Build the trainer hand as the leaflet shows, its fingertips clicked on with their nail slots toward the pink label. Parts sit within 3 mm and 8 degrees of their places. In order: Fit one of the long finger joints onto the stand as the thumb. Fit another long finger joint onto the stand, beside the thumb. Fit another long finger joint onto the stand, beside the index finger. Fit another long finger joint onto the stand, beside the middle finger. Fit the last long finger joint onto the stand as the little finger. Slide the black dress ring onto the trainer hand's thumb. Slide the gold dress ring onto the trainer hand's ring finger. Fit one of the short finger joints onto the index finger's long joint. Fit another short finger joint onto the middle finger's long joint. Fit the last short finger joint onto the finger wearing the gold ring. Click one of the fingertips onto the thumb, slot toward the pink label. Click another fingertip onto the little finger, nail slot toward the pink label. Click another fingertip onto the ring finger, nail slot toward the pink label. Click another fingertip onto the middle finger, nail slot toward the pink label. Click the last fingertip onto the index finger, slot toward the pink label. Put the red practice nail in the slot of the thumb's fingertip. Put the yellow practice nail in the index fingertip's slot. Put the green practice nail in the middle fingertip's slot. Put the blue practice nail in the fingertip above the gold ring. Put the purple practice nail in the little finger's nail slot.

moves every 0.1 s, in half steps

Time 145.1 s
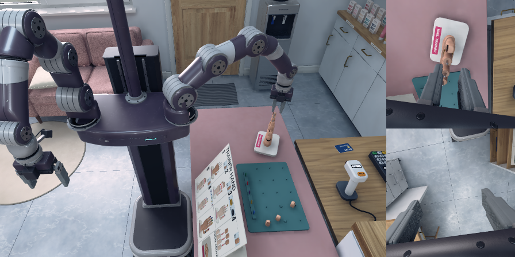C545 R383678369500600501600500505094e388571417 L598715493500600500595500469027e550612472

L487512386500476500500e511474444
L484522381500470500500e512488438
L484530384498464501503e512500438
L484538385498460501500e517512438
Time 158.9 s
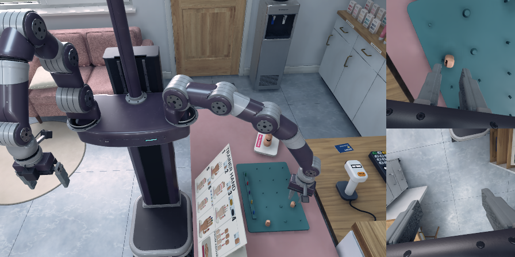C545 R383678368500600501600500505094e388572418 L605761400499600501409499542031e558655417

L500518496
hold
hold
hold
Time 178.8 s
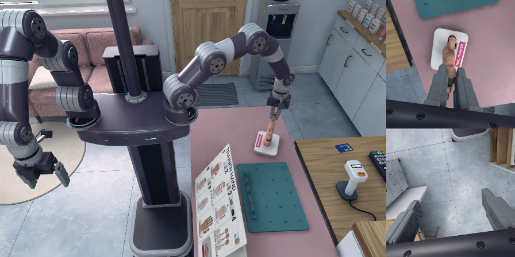C545 R383678368500600501600500505094e388571418 L593717485500600500406500534016e549608468

L499510503
L498510501
L497508499
L497506499
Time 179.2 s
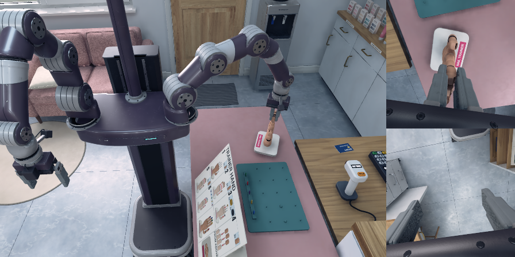C545 R383678368500600501600500505094e388571417 L593719486500600500406500534016e550610469

hold
hold
L497506499
L497510499
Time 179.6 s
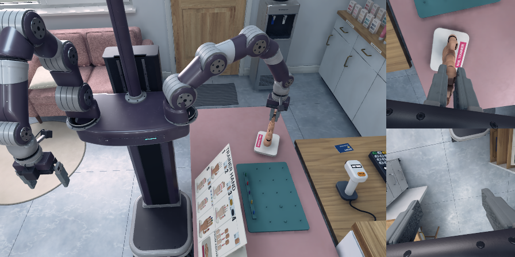C545 R383678368500600501600500505094e388571418 L593720486500600500406500534016e550611469

L497512499
L497514499
hold
hold
hold
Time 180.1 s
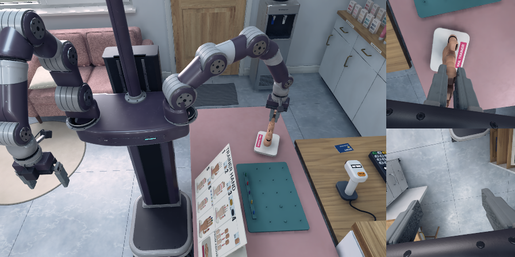C545 R383678368500600501600500505094e388571417 L593721486500600500406500534016e550611469

L497502499
L497496499
hold
hold
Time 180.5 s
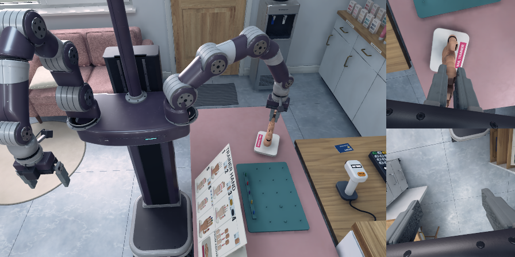C545 R383678368500600501600500505094e388571418 L593721486500600500406500534016e550611469

hold
hold
hold
hold
L497498499500500500514
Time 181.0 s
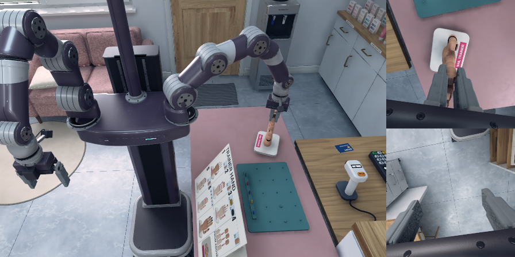C545 R383678368500600501600500505094e388571418 L593721486500600500406500534018e550611469

L497498499500500500511
hold
hold
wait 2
L499476498
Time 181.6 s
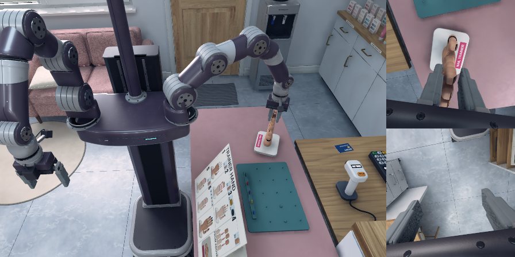C545 R383678368500600501600500505094e388571418 L593721486500600500406500534027e550611469

L497454499
L495450494
L491460486
L483488475
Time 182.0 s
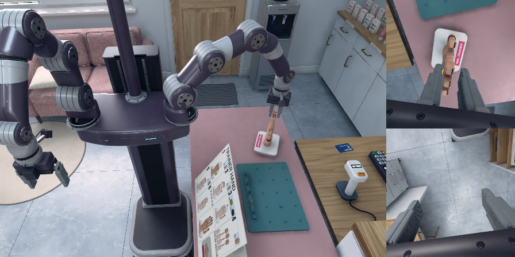C545 R383678368500600501600500505094e388571418 L592712484500600500406500534027e547604467

L475518459500498500500
L467544441500492500500
L456560428500488500497
L450566420500484500500
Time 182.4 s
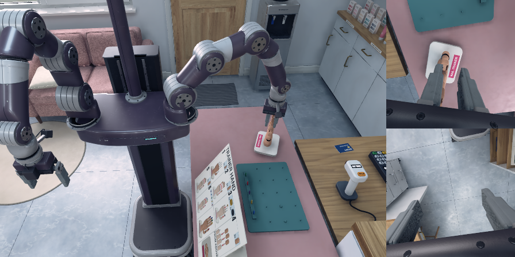C545 R383678368500600501600500505094e388571418 L585721472500600501404500529024e548605461

L451566417500482500500
L451568417500482500500
L449570418499482498497
L450568420499480498500
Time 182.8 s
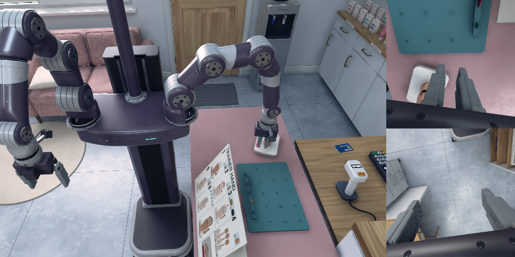C545 R383678368500600501600500505094e388571418 L575737454500600501401500515021e553613451

L452568419499480498500
L451568417497482499500
L450568420500484500500
L458562431500488500500
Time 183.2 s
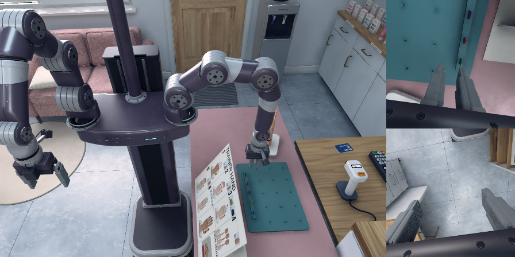C545 R383678368500600501600500505094e388571418 L564753436500600500400500501021e556626436

L468554447500492500500
L482542467499496498500
L493530486499498498500
L496516497
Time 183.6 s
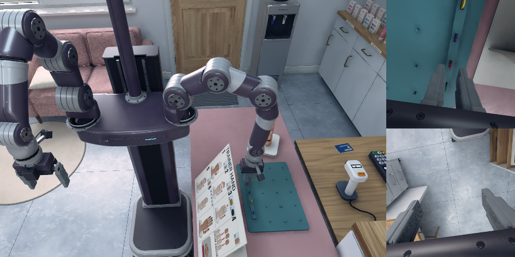C545 R383678368500600501600500505094e388571418 L559763427499600501400500497021e555636428

L500504500
hold
L498498501
hold
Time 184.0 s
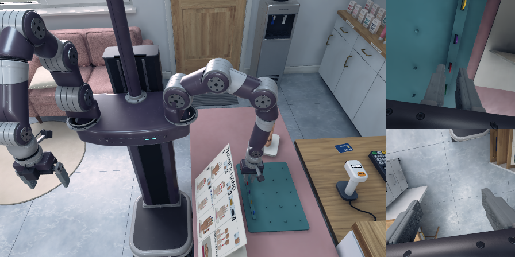C545 R383678368500600501600500505094e388571418 L559764427500600500400500497021e555637428

hold
hold
L499498503
hold
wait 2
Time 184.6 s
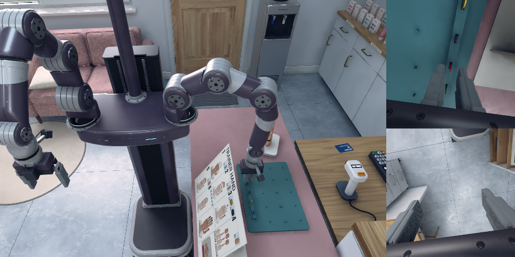C545 R383678368500600501600500505094e388571418 L560764427500600500400500497021e555637428

L498508505
L497520508
L498524505
L499520503
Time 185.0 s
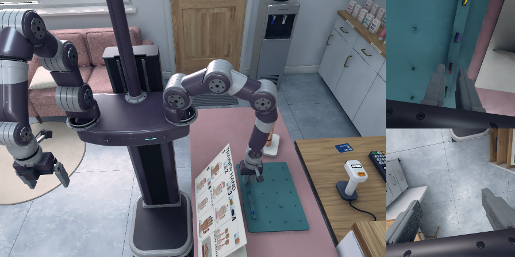C545 R383678368500600501600500505094e388571418 L559767428499600500400499497021e556640429

L498510501
hold
hold
L498498501499500498479
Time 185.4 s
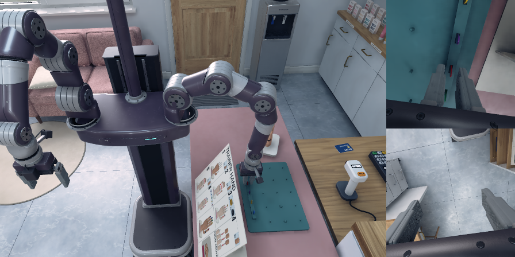C545 R383678368500600501600500505094e388571418 L559769428500600500400500497021e556642429

hold
hold
hold
hold
hold
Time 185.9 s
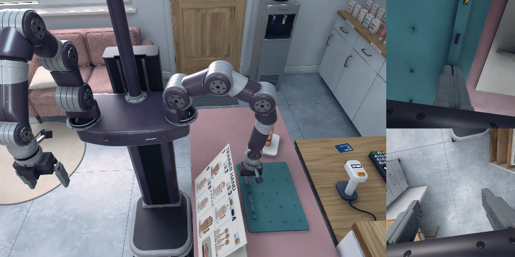C545 R383678368500600501600500505094e388571418 L559769428500600500400500497001e556642429

L498478501
L500454504
L509434518500502500500
L516422532500504500500
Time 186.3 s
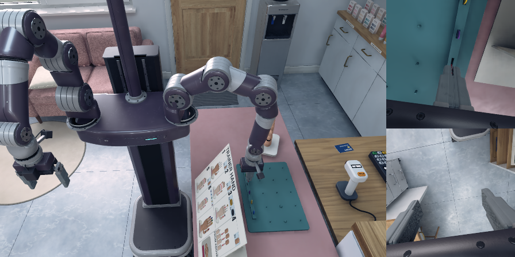C545 R383678368500600501600500505094e388571417 L560763429500600500400500497001e555633431

L524416549501508502500e484424550
L531412560501512502500e478424555
L533414564501514502500e477428553
L535412563500516500500
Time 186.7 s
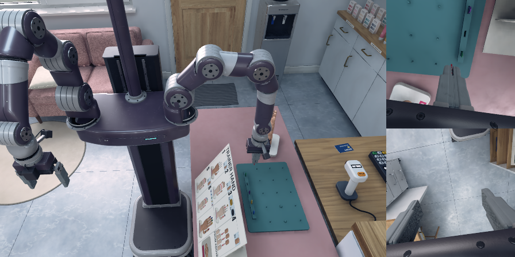C545 R383677368500600501600500505094e388571417 L567742442500600500400500505001e551616442

L534412561500518500500
L535412563501520502500
L536416565501520502500
L538416568501520502500
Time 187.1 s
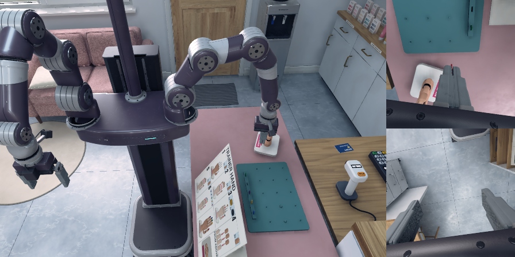C545 R383678368500600501600500505094e388571417 L575723456501600500402501520001e545603452

L542426573501518502500
L544438577501516502500
L541456576500512500500
L534474566500508500500
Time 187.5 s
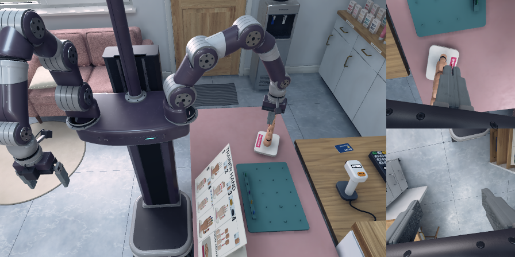C545 R383678368500600501600500505094e388571417 L584709472500600499405500531001e542598460

L526486550502506499500
L518494532
L508498516
hold
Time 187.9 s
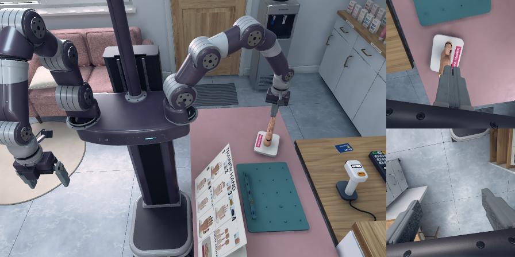C545 R383678368500600501600500505094e388571417 L589708480500600500406500534001e544600464

hold
hold
hold
L499498498
hold
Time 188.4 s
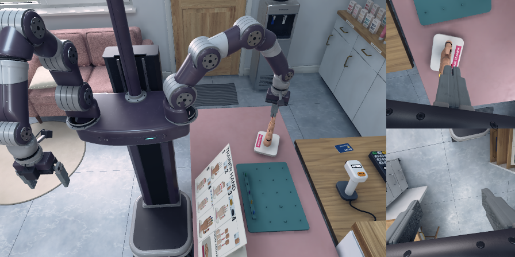C545 R383678368500600501600500505094e388571417 L589708480500600500406500534001e544600464

L498498496
hold
hold
hold
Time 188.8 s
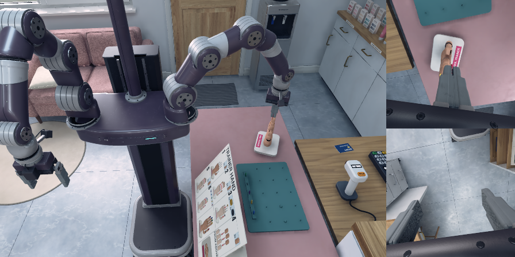C545 R383678368500600501600500505094e388571417 L589708479500600500406500534001e544600464

L498514501
L498532501
L497540499
L497542499500500500500
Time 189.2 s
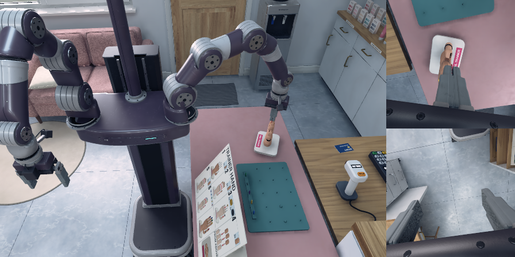C545 R383678368500600501600500505094e388571417 L589715480500600500406500534001e546604465

L497544499
L498542501
L497536499
L497526499
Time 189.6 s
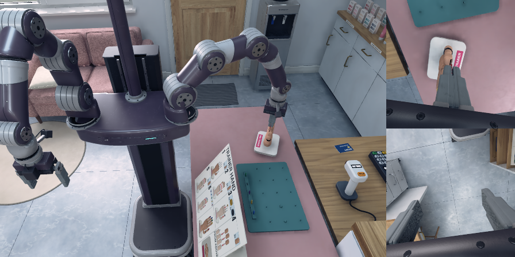C545 R383678368500600501600500505094e388571417 L589724480500600500406500534001e549611466

L497514499
hold
hold
hold
L497502499
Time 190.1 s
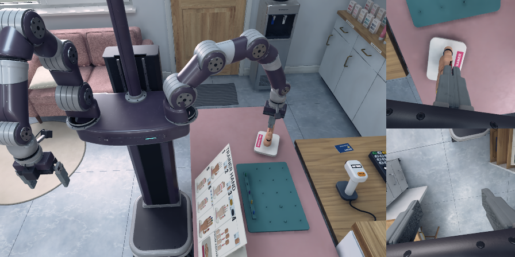C545 R383678368500600501600500505094e388571417 L589726480500600500406500534001e550613466

L497508499
L499510498
L499510498
L499510498
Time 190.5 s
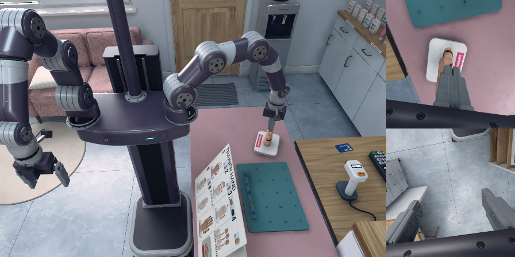C545 R383678368500600501600500505094e388571417 L589728479500600500406500534001e550614466

L500508500
L500506500
L500506500
L498506501
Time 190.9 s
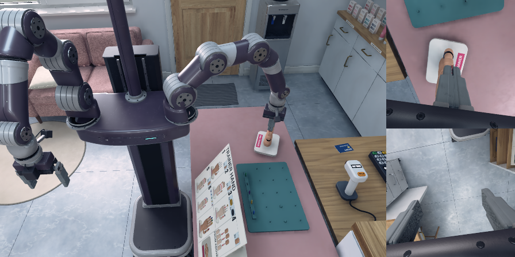C545 R383678368500600501600500505094e388571417 L590731480500600500406500534001e551616466

L498504501
hold
hold
hold
L497502499
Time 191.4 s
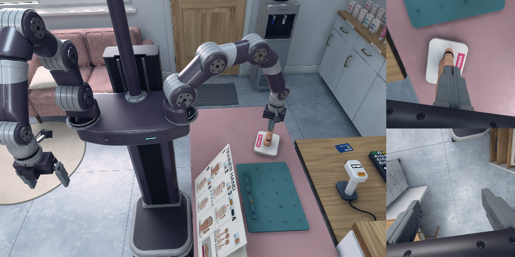C545 R383678368500600501600500505094e388571417 L590731480500600500406500534001e551617466

L497504499500500500514
L497502499500500500513
hold
hold
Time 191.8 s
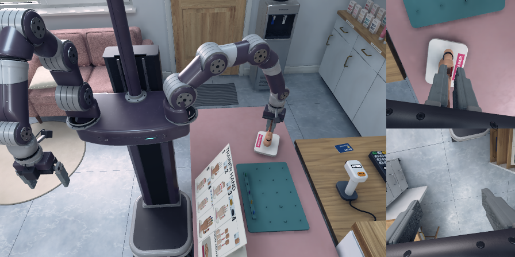C545 R383678368500600501600500505094e388571417 L589732480500600500406500534014e551618466

hold
hold
L497478499
L498460496
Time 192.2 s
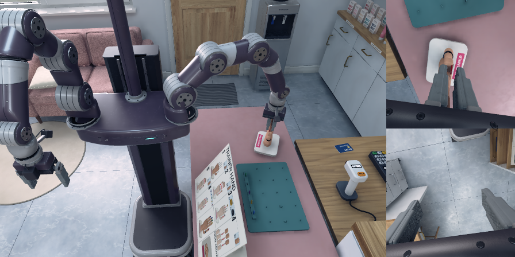C545 R383678368500600501600500505094e388571417 L590729480500600500406500534014e551616466

L493462486
L485478469
L477504447500498500500
L471526427500494500503
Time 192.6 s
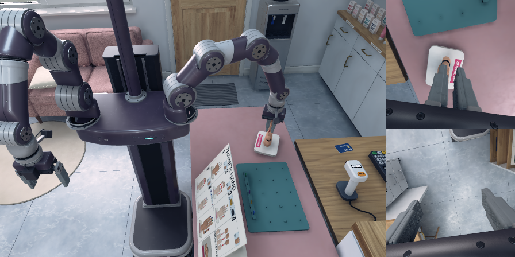C545 R383678368500600501600500505094e388571417 L587726473500600500406500533014e549611462

L466540412500490500500
L462544403500486500500
L457546398500484500500
L458546400500482500500
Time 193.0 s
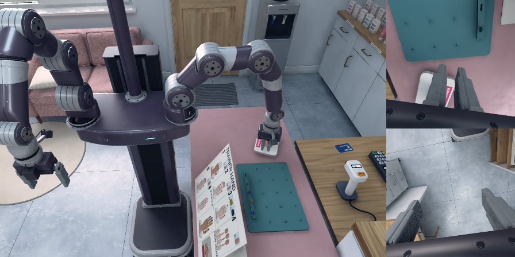C545 R383678368500600501600500505094e388571417 L578737449500600501402500522017e552614449

L457546398498482501500
L459546398498482501503
L461546401499482498500
L460546399499482498500
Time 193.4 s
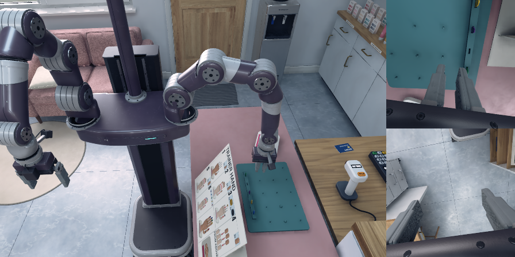C545 R383678368500600501600500505094e388571417 L570748427500600501400500508020e553622432

L458546400497484499500
L460544404497486499500
L464542413499488498500
L473538431500492500500
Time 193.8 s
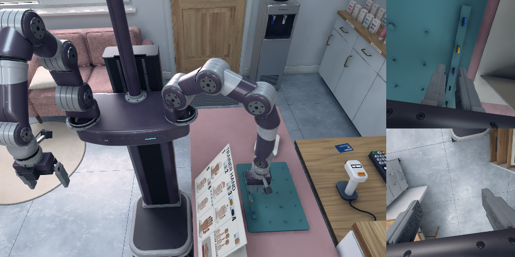C545 R383678368500600501600500505094e388571417 L562758407500600501400500498020e549631414

L482534458498496501500
L490528480497498499500
L497516495
hold
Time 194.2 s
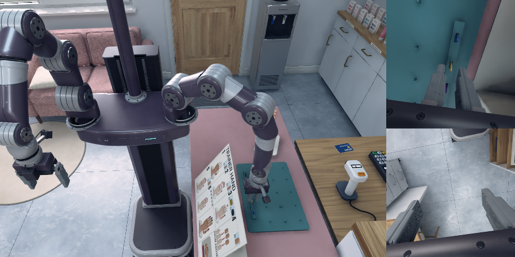C545 R383678368500600501600500505094e388571417 L560763402500600501400500497020e548637409

L498498501
hold
L498500501
L498508501
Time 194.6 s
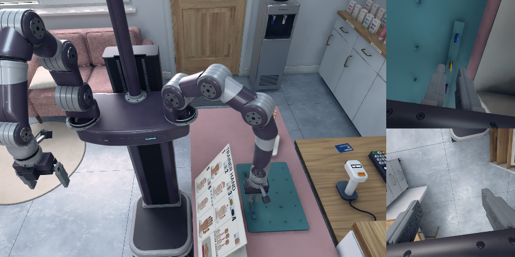C545 R383678368500600501600500505094e388571417 L560763402500600500400500497020e548638409

L496518502
L498522501
L498520501
hold
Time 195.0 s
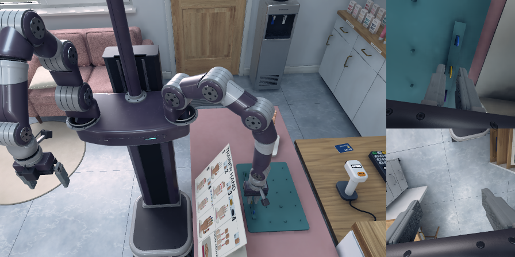C545 R383678368500600501600500505094e388571417 L560768402500600500400500497020e548642409

L497500504
L497498504
hold
hold
L498498501500500500480
